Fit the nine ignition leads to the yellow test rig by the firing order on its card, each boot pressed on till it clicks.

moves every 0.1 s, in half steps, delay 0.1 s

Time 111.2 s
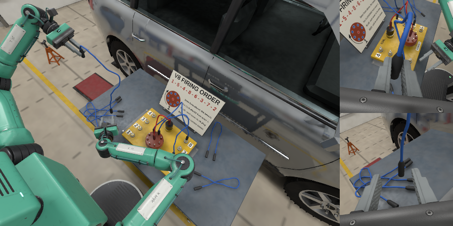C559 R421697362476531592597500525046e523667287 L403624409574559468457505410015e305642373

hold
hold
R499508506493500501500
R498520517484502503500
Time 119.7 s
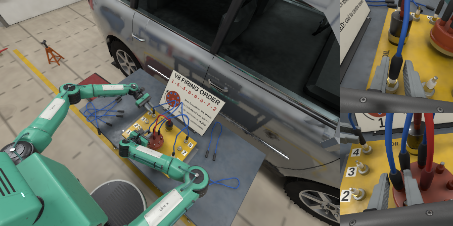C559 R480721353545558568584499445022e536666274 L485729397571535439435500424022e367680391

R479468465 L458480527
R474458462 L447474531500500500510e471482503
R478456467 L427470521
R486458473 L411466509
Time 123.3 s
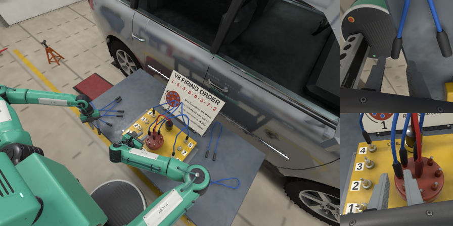C559 R474709343545558568584499445022e536661275 L389742368514593467592500539032e296660368

hold
hold
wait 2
L499498498
hold
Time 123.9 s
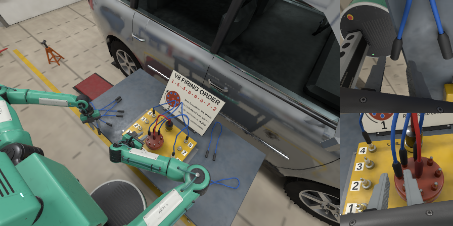C559 R474709343545558568584499445022e536661275 L389744368515593466591500541032e296660368

hold
L501504494504500502500
L502510493507500502500
L502522490507500502500
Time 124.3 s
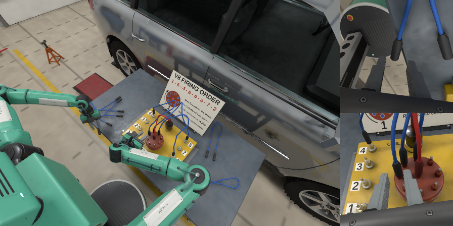C559 R474709344545558568584499445022e536661275 L389744368515593467591501541032e296660368

L502532490
L502536490503500500500
L502534493
L499528493
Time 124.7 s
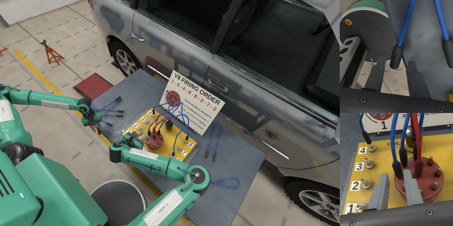C559 R474709343545558568584499445022e536661275 L390750367514594470591500541032e298661370

L501520494
L500510497
L500506497501500502468
hold
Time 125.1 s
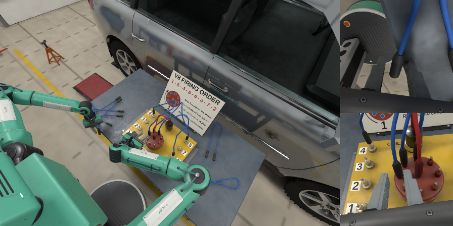C559 R474709343545558568584499445022e536660275 L390754366514594470591499541032e299661371

L500506497498500501500
hold
L495504494
L495494494
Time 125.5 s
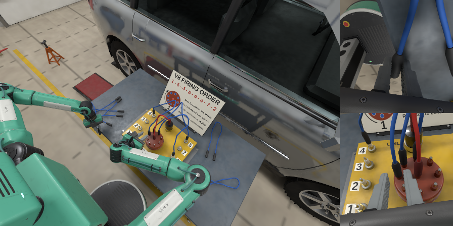C559 R475709343545558568584499445022e536661275 L390754366514594471591499541015e299662371

L496478495
L503448500
L507422505
L509402514
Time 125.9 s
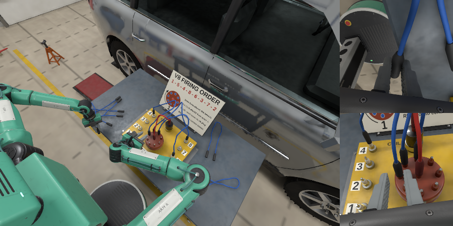C559 R474709344545558568584499445022e536661275 L390750366514594470591500541015e298661370

L511392522
L517388533
L520388540
L524386545
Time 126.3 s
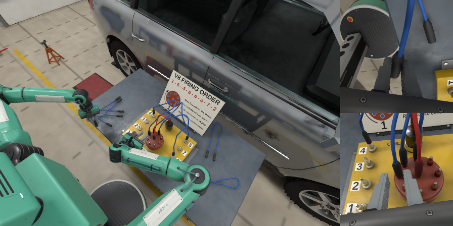C559 R474709343545558568584499445022e536661275 L392728371514595470591500541015e295659368

L525386549
L526386551e534464526
R498496494 L526386551e541458528
R493488485 L525386552504504502500e547454529
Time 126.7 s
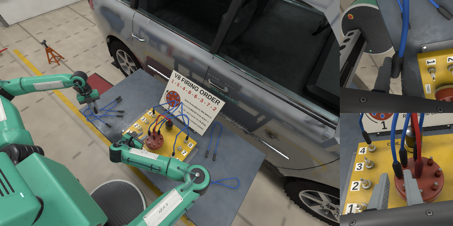C559 R474709344545558568584499445022e536660275 L397704382514594470591500541015e301654372

R482478476 L525388552508510501500
R473470473502496499500 L522388549517522502500
R465466477503490500500 L519390544524532501500
R459468488504484499500 L516388538532540497500
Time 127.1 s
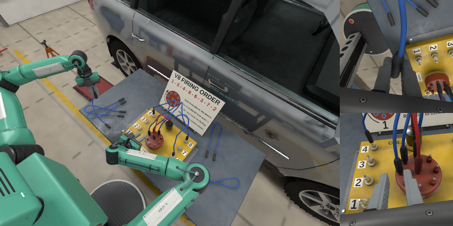C559 R471706340545557568584499446022e535659276 L402680394511596474594498534015e310645377

R455472499504482499523 L514386533536546493500
R449478511506480501500 L510386525538548489500e520456499
R450482521506478501500 L508386516536546484500
R452488527504478502500 L508386506535546479500
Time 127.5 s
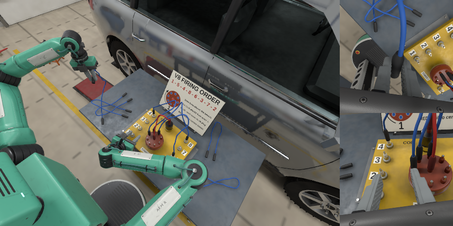C559 R462700340536555575590500457045e532656279 L405657402510599495599490501015e317636379

R453490528504478502500 L509388498532544476500
R453494531506478501500 L510392487530542473500
R456496531507478502500 L520396473527544470500
R458498527507478502500 L515420464524542472500e476500486
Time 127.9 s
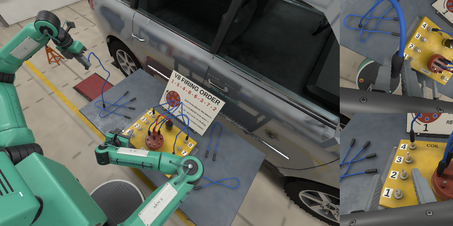C559 R451698347523553582596502472045e529655282 L406634402529595511591477465015e315631377

R456496529507478499500 L510444458521540472500
R449496529509476498500 L505472452520540471500
R448496528512476498500 L505492452517540470500
R449498526512476498500 L506502451515540472500
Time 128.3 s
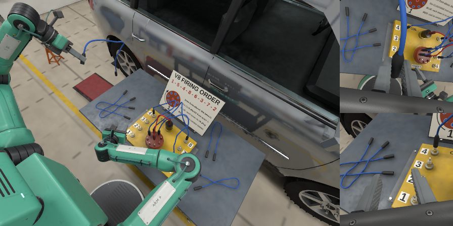C559 R443698353511549586599503486045e526655285 L409621395549586514573469439015e310633374

R452496524514476499500 L509504448514540473500
R453494521514476499500 L509504445514540473500
R452494517514476499500 L507504445514540473500
R453494513514476499500 L505504446513540471500
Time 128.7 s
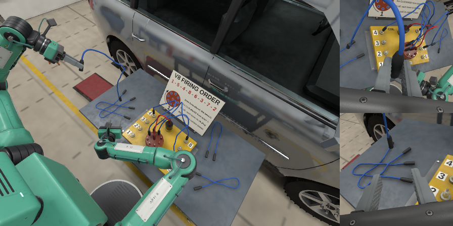C559 R432698359496541591600502504045e523657288 L410622386568573506544465418015e302643371

R458496509513476500500 L504504448510540471500
R468496506510482502500 L503502451507540471500
R481496502507488502500 L504500455504540471500
R492496499503494500500 L503498463501540470500
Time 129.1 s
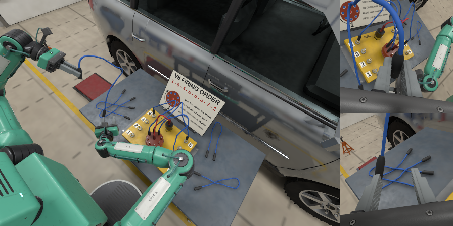C559 R422697362480533592598500521045e522659289 L411624375581557489511466406015e295650367

L501496473497540471500
L500494482494536474500
L500494487492532478500
L501494492492522484500
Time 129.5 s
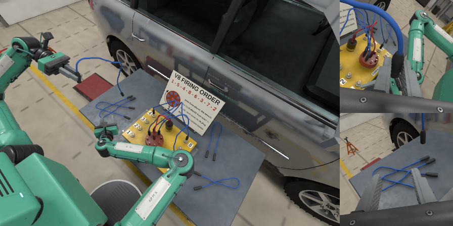C559 R421697363477531592597500525045e522660289 L411623369585539464477467409015e292654365

L501494494494514489500
hold
hold
L499498496502500499500
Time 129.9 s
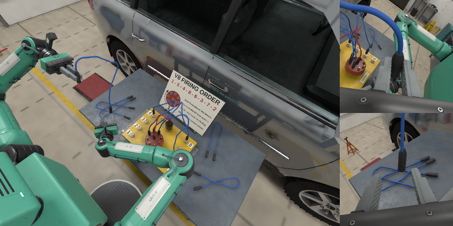C559 R421697363477531592597500525045e522660289 L411623368582528450460465415015e293655365

hold
hold
hold
hold
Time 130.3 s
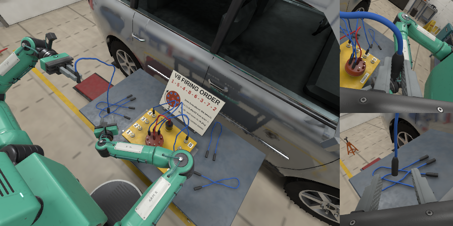C559 R421697363477531592597500525045e522660289 L411623368582527450460466415015e292655365

L501498494
L502498493
hold
L501498494
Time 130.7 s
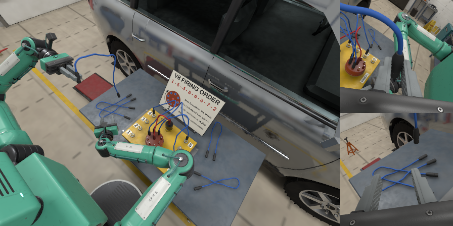C559 R421697363477531592597500525045e522660289 L411623368582527450460466415015e292655365

hold
hold
hold
hold
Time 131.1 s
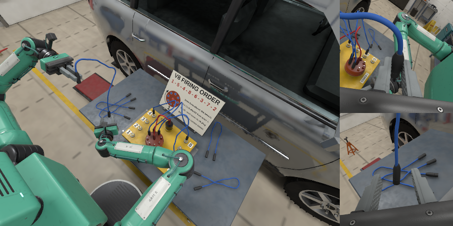C559 R421697363477531592597500525045e522660289 L411623367582527450460466415015e292655365

hold
hold
hold
hold
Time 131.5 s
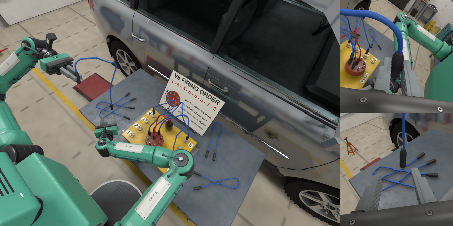C559 R421697363477531592597500525045e522660289 L411623367582527450460466415015e292655365

hold
hold
hold
hold
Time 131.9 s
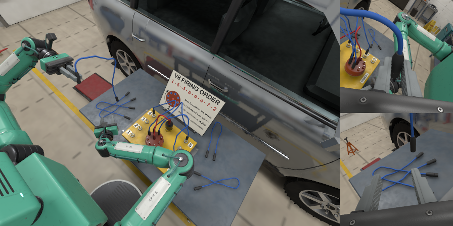C559 R421697363477531592597500525045e522660289 L411623367582527450460466415015e292655365

hold
hold
hold
hold
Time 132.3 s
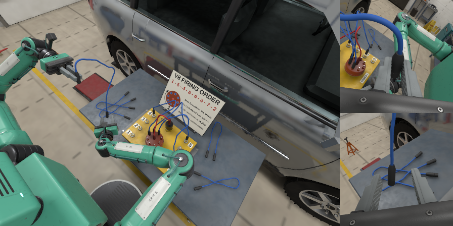C559 R421697363477531592597500525045e522660289 L411623367582527450460466415015e292655365

hold
hold
hold
hold
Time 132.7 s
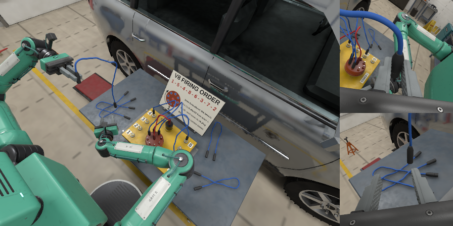C559 R421697363477531592597500525045e522660289 L411623367582527450460466415015e292655365

hold
hold
hold
hold
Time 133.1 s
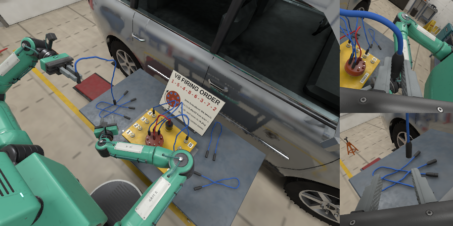C559 R421697363477531592597500525045e522660289 L411623367582527450460466415015e292655365

hold
hold
hold
hold
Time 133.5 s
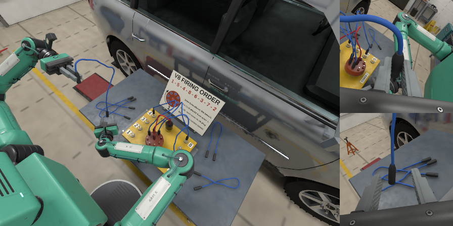C559 R421697363477531592597500525045e522660289 L411623367582527450460466415015e292655365

hold
hold
hold
hold
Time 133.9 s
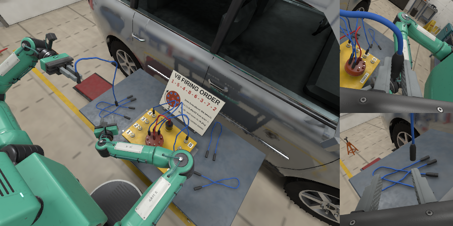C559 R421697363477531592597500525045e522660289 L411623367582527450460466415015e292655365

hold
hold
hold
hold
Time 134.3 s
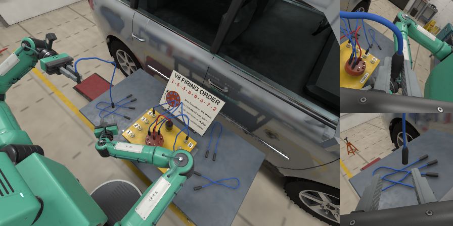C559 R421697363477531592597500525045e522660289 L411623367582527450460466415015e292655365

hold
hold
hold
hold
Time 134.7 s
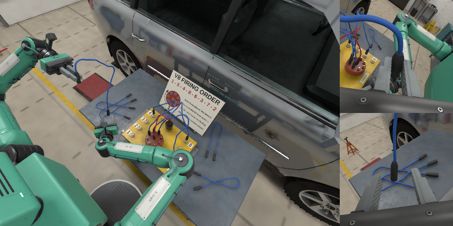C559 R421697363477531592597500525045e522660289 L411623367582527450460466415015e292655365

hold
hold
hold
hold
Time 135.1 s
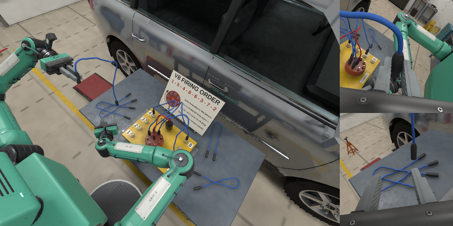C559 R421697363477531592597500525045e522660289 L411623367582527450460466415015e292655365

hold
hold
hold
hold
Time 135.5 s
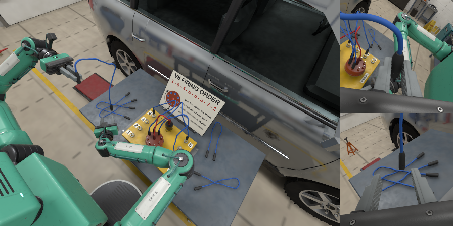C559 R421697363477531592597500525045e522660289 L411623367582527450460466415015e292655365

hold
hold
hold
hold
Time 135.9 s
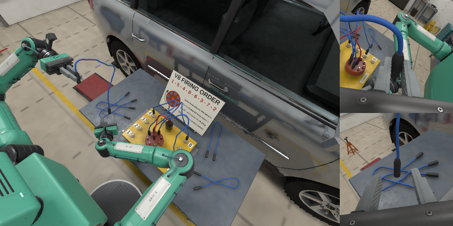C559 R421697363477531592597500525045e522660289 L411623367582527450460466415015e292655365

hold
hold
hold
hold
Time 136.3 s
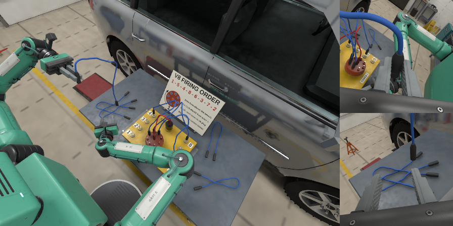C559 R421697363477531592597500525045e522660289 L411623367582527450460466415015e292655365

hold
hold
hold
hold
